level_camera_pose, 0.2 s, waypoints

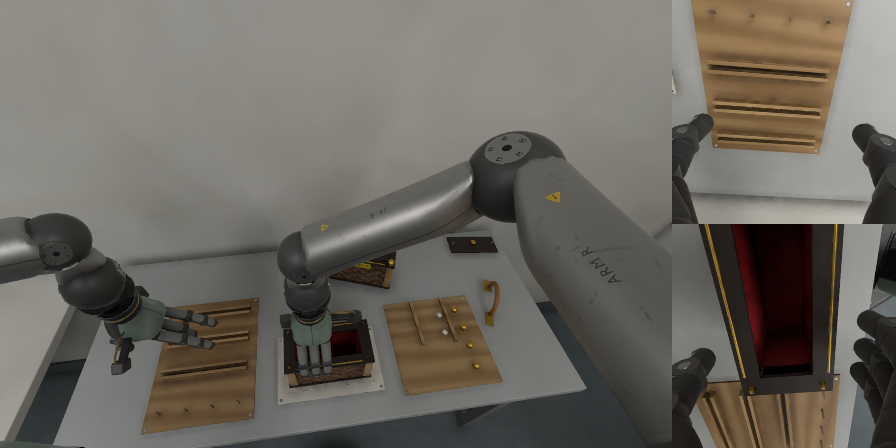R -46 675 255, 0 100 0, 12 0 -99, 110, tips 0 -65 145, 23 63 146, 0 63 147, -23 62 147. L -353 626 235, 0 100 0, -99 0 -13, 111, tips 0 65 145, 23 -102 129, 0 -64 147, -23 -102 129. Base. Camera 829, 0 75 66, 100 0 0
R488669314500600500512500401110t500500500i500500500m500500500r500500500 L412657309500600500401500487111t500500500i500500500m500500500r500500500 B500500500

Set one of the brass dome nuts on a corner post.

R488667313500600500512500401110t500499500 L412657309500600500401500487094t500492500i500501501m500511500r500501501
